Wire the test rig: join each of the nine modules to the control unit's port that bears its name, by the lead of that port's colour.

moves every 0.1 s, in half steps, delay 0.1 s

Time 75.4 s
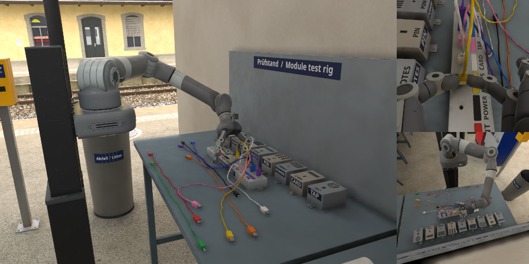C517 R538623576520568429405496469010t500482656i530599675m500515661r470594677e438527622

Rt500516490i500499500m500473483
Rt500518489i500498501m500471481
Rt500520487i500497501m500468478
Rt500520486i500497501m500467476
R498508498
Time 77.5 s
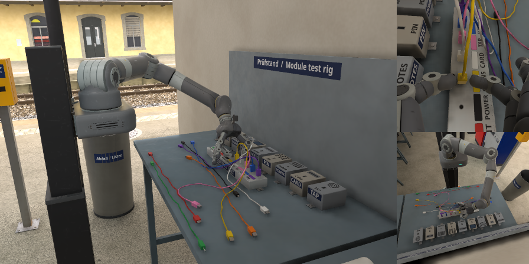C517 R538625576520568429405496469020t500477656i530598675m500521660r470597675e438528622

R492454518534500478500i500514490r500513491e458410499
R492456510542500473500i500512491r500506495e456402493
R494456508544500473500r500506495e458400485
R494444508540500475500i500504496r500505496e466390474
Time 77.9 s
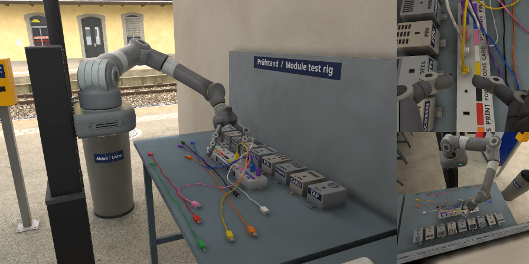C517 R537614582532579447406518471029t500473657i530620661m500525660r470617664e429511622

R492428510536500479500r500505496
R484410522528498492500i500501499r500505496
R471406540522494510500r500504496
R453438565522490522500
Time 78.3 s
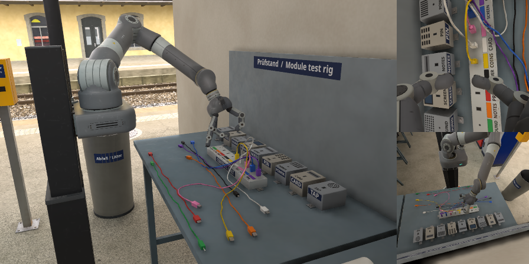C517 R534599585544585470410539478029t500473657i530624657m500525660r470622660e422485614

R437478583526488528500
R429508593530486532500
R427524593534486534500
R429528591535486537500
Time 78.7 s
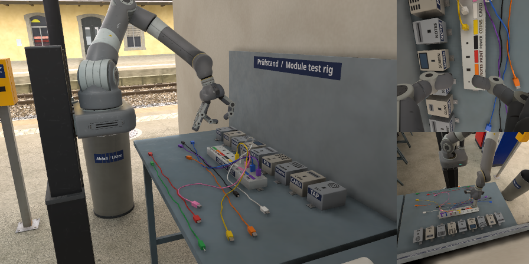C517 R521592603528596492406526477029t500473657i530625657m500525660r470624657e422467602

R429528593537484537500
R427528593539484537500
R427530593541484537500
R429534591542484535500
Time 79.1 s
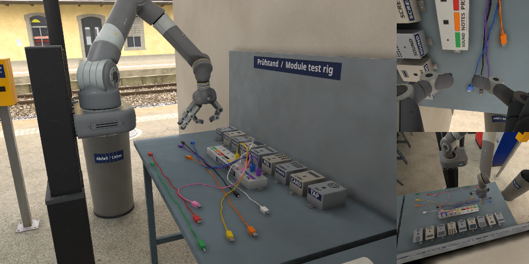C517 R504598624503598520405508471029t500473657i530625657m500525660r470624657e435461592

R431542591540484533500
R431554589538484531500
R435564583536486529500
R441572573528490520500
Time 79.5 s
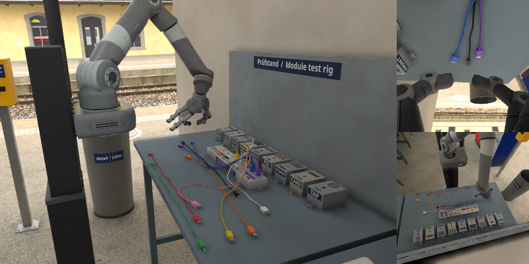C517 R490605642480588542407497462029t500473657i530625657m500525660r470624657e451467591

R449574563518494512500e535574537
R459562549510498508500e516560534
R472546534
R486526516
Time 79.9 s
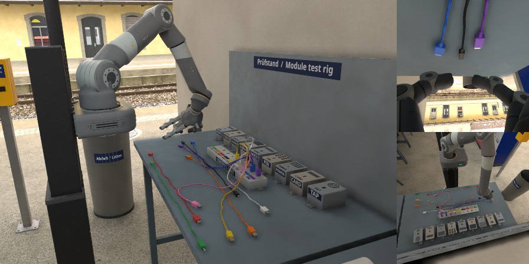C517 R477621659466577554411492456029t500473657i530625657m500525660r470624657e459481598

hold
hold
hold
R492514516500498500500t500502500m500497499
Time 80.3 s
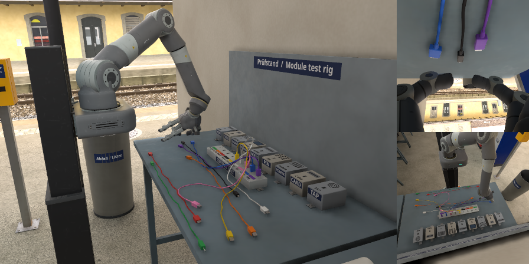C517 R475625661466576555411492456029t500473657i530625657m500525660r470624657e459484600

R486530532t500509497i500495504m500486494r500495504
R481536538500498498500t500503499i500499501m500495498r500500501
R483534536500498498500t500511496i500495504m500485493r500495504
R490532522t500499502i500503498m500505504r500503498
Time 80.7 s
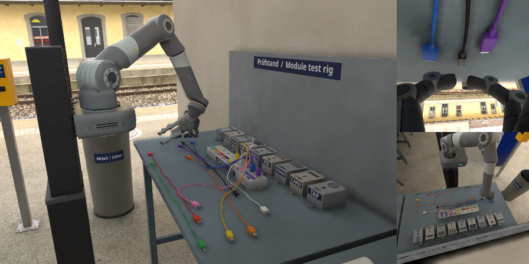C517 R472631667465576554411492454015t500478656i530623659m500516657r470622659e459489603

R496530508t500498502m500506504
R504520494
R508510482
R510504478
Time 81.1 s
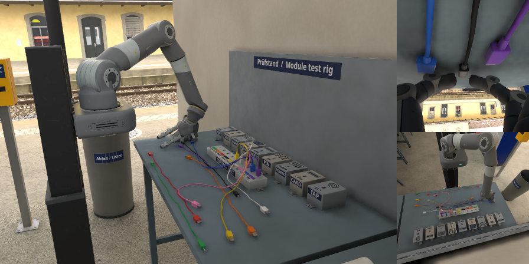C517 R472636668465576554411492454020t500477658i530625657m500520660r470625657e459495605

R510502478
R510500478
R510502480t500499500
R506506488
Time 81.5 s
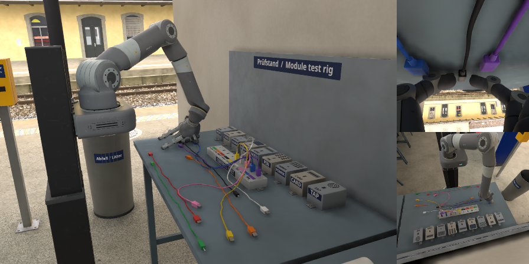C517 R474636664465576554411492454021t500477658i530626656m500521660r470625657e462494604

R502510494
R500512498t500499501
R500514498
R500514498502498498500
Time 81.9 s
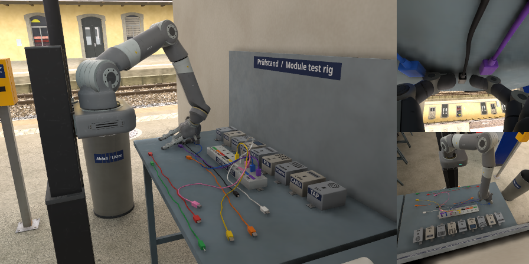C517 R475637663465576554411492455021t500477657i530627655m500521660r470625657e462495604

hold
Rt500498502i500497502
hold
Rt500502502i500496503m500496500
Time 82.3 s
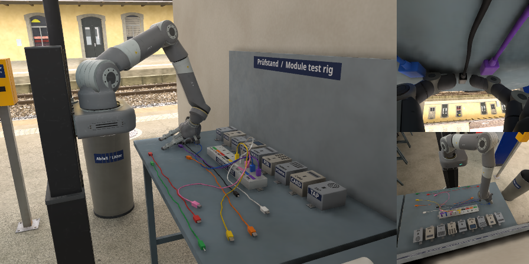C517 R475637663465576554411492454020t500477656i530627654m500521660r470625657e463495604

Rt500503502i500497503m500495500
Rm500495500
Rt500503501m500495500
Rt500503501m500495500
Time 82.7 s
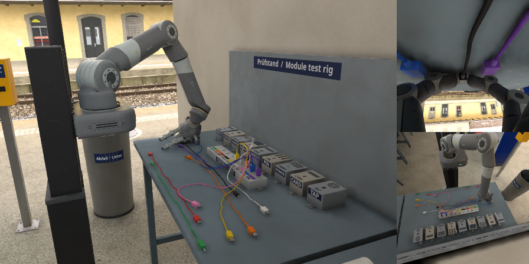C517 R475637663465576554411492454014t500480657i530628653m500516660r470625657e462495604

Rt500503501m500495500
Rt500501500m500494497r500499501
Rt500509495i500493506m500482488r500496503
Rt500517490m500472479r500493506
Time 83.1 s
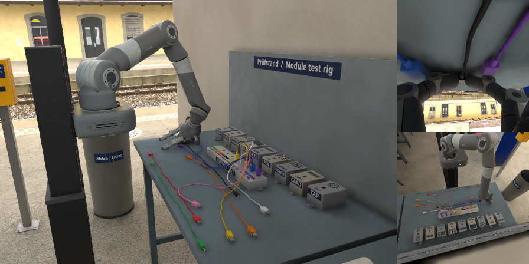C517 R475637663465576554411492454009t500481657i530628653m500513660r470625657e463495604

Rt500519489m500470477r500492506
R498508496t500520489i500492507m500469478r500492506
R498498498r500492506
R498482498r500492505
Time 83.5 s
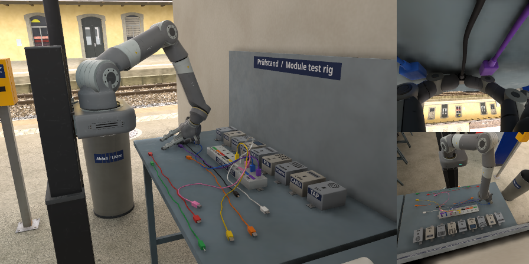C517 R475637663465577554412491454006t500482656i530626655m500512659r470615665e463495604

R500456500t500520488i500493506m500468477r500492505
R500440500t500518489i500492506m500470478r500492505
R500460500t500515491i500492506m500474482r500492505
R500488502t500512493i500492506m500479486r500492505
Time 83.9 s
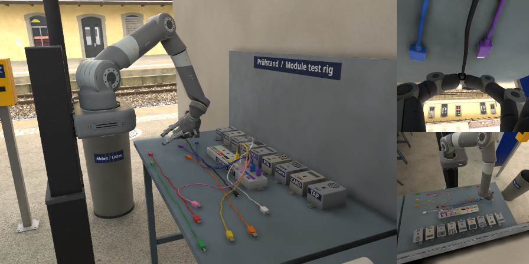C517 R475629662465576554411493454006t500483656i530618662m500512660r470607670e461488601

R500500502t500509496i500492505m500484491r500491504
Rt500508496i500492505r500493503
R500494498i500492505m500485491
R504476492494500498500t500509495i500492505r500497501
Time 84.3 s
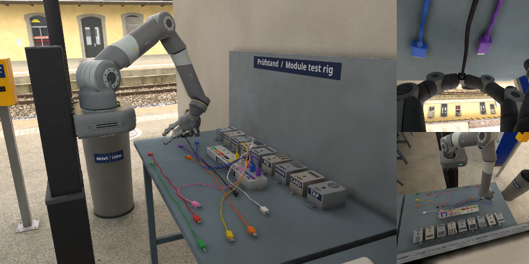C517 R475627663465576554412493454007t500482657i530607669m500512660r470596676e460487601

R510452482484500494500i500492504r500498501
R521430462472500488500t500510494i500492504m500483490e432432493
R533422442464502483500t500512493i500493504m500480487e416428491
R543432423456502479500t500514492m500477485r500501500
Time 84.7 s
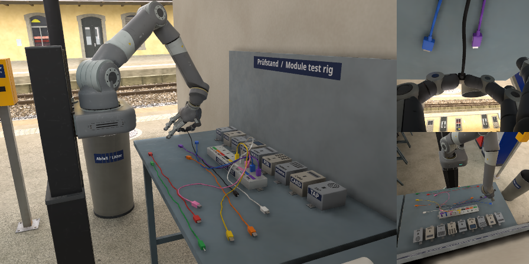C517 R478616656471586543411492455007t500482657i530598674m500512660r470594677e452477599

R551452405450502477500t500516490m500474482
R555468399446502477500t500518488i500499500m500471479
R555480399446502477500t500520487m500469476
R555488401446502475500
